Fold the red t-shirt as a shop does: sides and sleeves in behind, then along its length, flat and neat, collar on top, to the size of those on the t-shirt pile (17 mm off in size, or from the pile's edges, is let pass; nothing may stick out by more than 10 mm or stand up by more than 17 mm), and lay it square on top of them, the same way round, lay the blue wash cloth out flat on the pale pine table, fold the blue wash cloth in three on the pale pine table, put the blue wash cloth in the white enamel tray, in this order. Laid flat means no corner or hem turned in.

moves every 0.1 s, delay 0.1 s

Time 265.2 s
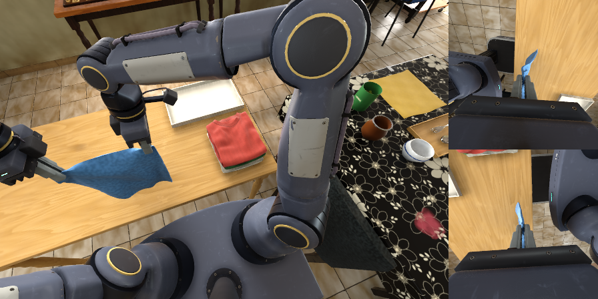C561 R452615312498599484534486407005e527535306 L403615294518598492465514593005e419532229

R501513493494500498500 L500512492494500498500
R497515503496500499500 L496515503496500499500
R496517509497500499500 L495517509497500499500
R495517514 L494517514
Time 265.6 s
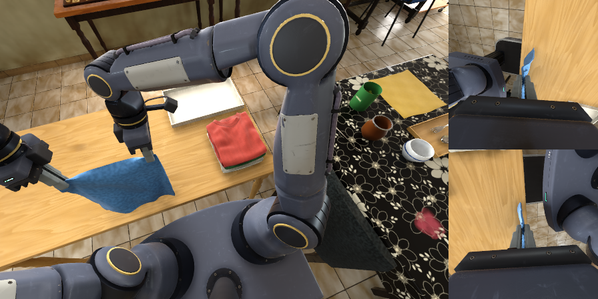C561 R451621310501597477534478409005e524537309 L402621292521596484466522591005e415533232

R495516515499500500500 L495516515499500500500
R495515515 L496515515e479511516
R495514515 L495514515
R496515515 L495514514
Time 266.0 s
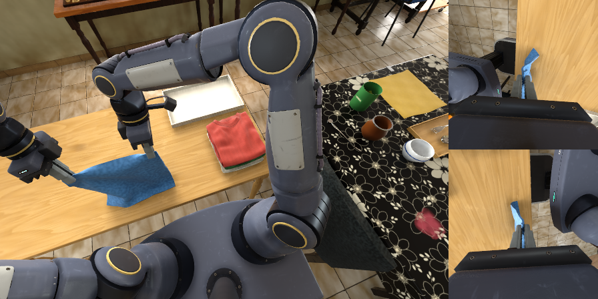C561 R449628316502597475534476409005e519541314 L399628298521596482466524591005e407536240

R496514515 L496513515
R496512515 L496512515
R495511515 L495511515
R496511515 L495511514
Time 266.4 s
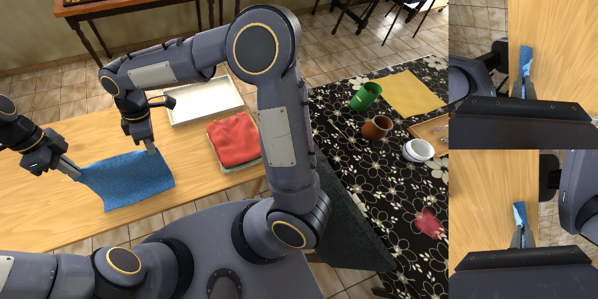C561 R446633323502597475534476409005e515545318 L397634304521596482466524591005e400541246

R496511514 L496510514
R496509513 L497509513
R496507512 L497507512
R497507511 L497507511
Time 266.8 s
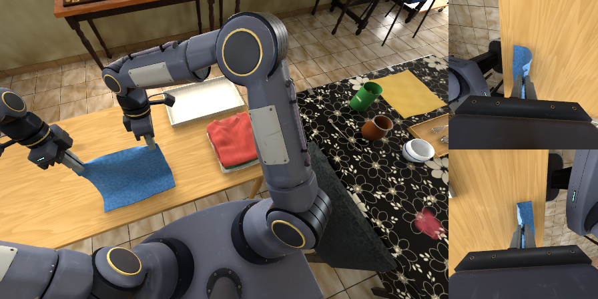C561 R444638329502597475534476409005e512549321 L395638310521596482466524591005e396544252

R498506510 L497506510
L499503506
R501501502
R501499499
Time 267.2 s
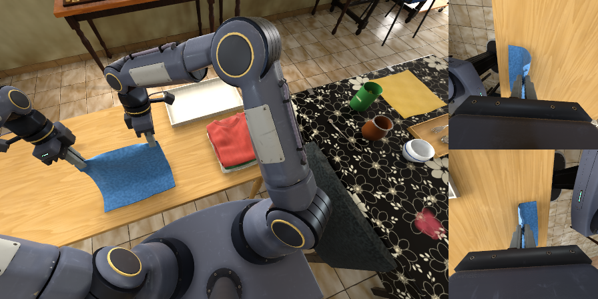C561 R443640332502597475534476409005e510551323 L393640314521596482466524591005e394547255

L501499499
hold
hold
hold
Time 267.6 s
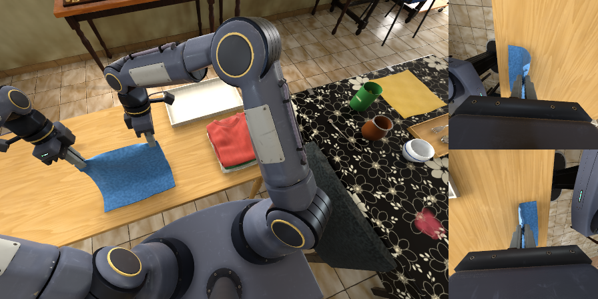C561 R443640332502597475534476409005e510551323 L393640314521596483466524591005e394547255

hold
hold
hold
R500503503 L500502503
R499507507 L499506506
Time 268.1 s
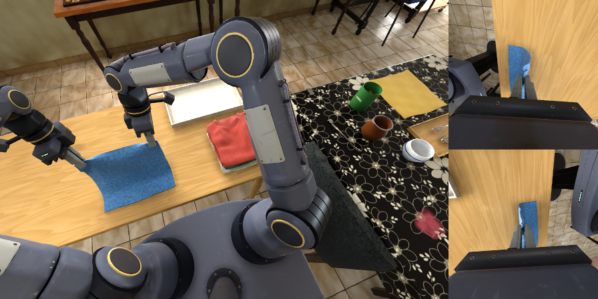C561 R443640332502597475534476409005e510551323 L393640314521596483466524591005e394547255

R498510510 L497509509
R497510511 L497511511
R496511511501500501500 L497512512501500501500
R496513512 L497513512
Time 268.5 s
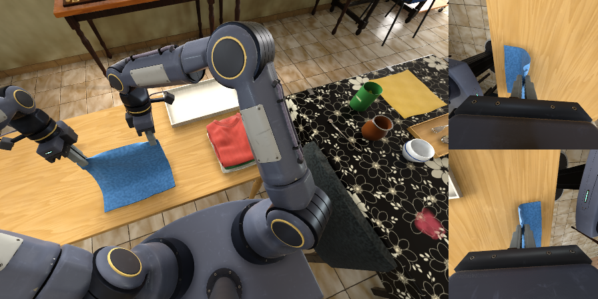C561 R441644336502597475534476409005e508555325 L392644317521596482466524591005e391550259

R497515513501500500500 L496514513501500500500
R496516515501500500500 L496515514501500500500
R496517515 L495516515502500501500
R496517515502500501500 L495516515
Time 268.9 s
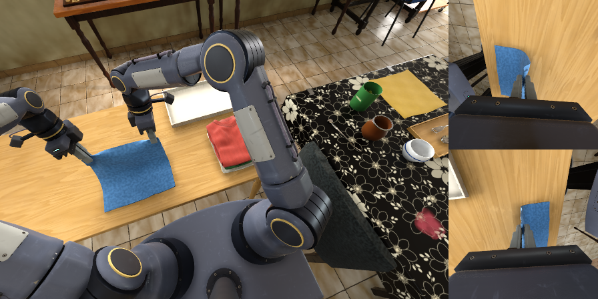C561 R439651342501597476534477409005e504561329 L390651324521596484466523591005e388556266

R496517514 L496517514
R495517515 L496518515501500500500
R495518515502500501500 L496518515502500501500
R496519515503500501500 L495519515503500502500
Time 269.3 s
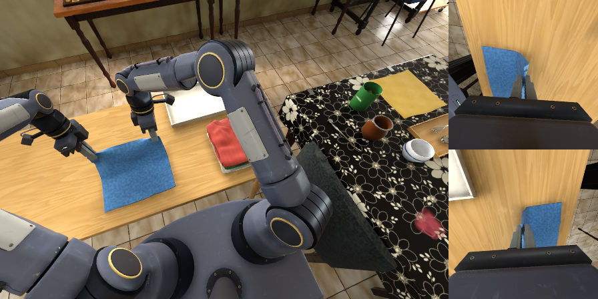C561 R437658348501597478534479408005e501566331 L388658329521597485466521592005e386561271

R496519514504500502500 L496519514504500502500
R496519514504500502500 L496519514504500501500
R496518513503500501500 L496518513503500501500
R496518513503500501500 L496517512503500501500
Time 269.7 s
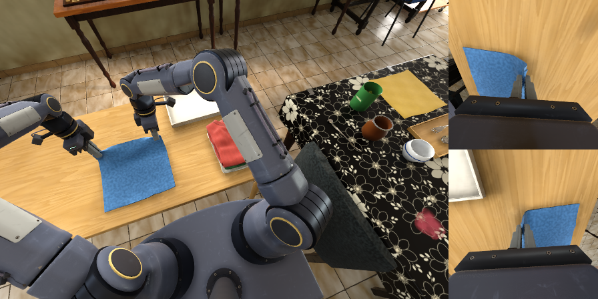C561 R435666354499598482534484408005e498572333 L385666336519598489466517592005e385567276

R496517512503500501500 L496516512504500502500
R497516511504500502500 L496515511504500502500
R497513510504500502500 L497513511504500502500
R498512510504500502500 L498513510504500501500
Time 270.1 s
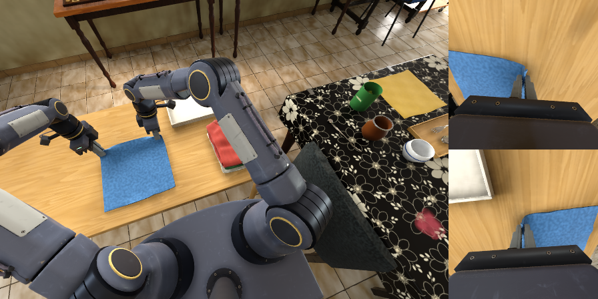C561 R433673359498599486535488407005e495578334 L383673341517598494466512593005e383572279

R498511509504500502500 L498511509504500502500
R499510507504500501500 L498509507504500502500
R499505504503500501500 L499505504
hold
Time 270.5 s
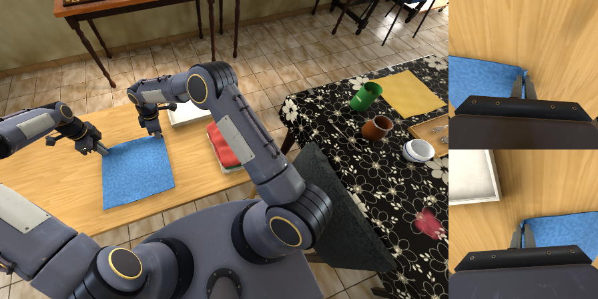C561 R432679363496600492535494406005e494581335 L382678345515599499466506594005e383575281

hold
hold
R502501500 L501500500501500500500
R502503500501500500500 L501502500
R501504500 L500503500501500500500
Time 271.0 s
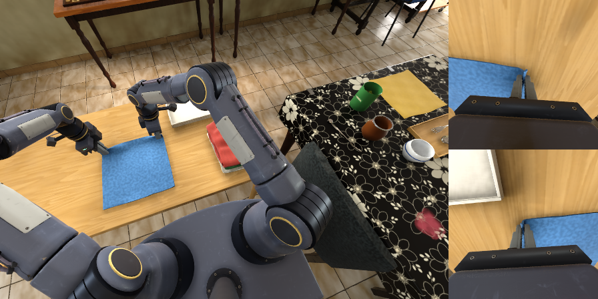C561 R431679363495600493535495406005e494581335 L382679345515599500465505594005e382576281

R501503500501500501510 L500503500501500501510
R501501501501500501505 L500502500501500501505
R501500502501500500513 L501500501501500500513
R500500503 L500500503
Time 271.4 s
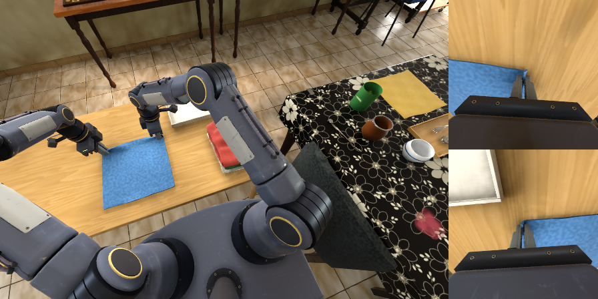C561 R431681364494600494535496406010e494581335 L381680345514599501465504594008e382576281

R499500504500500500511 L499500504500500500511
R500500504 L500499504
R500500504500500500509 L500499504500500501507
R499499504 L499499504
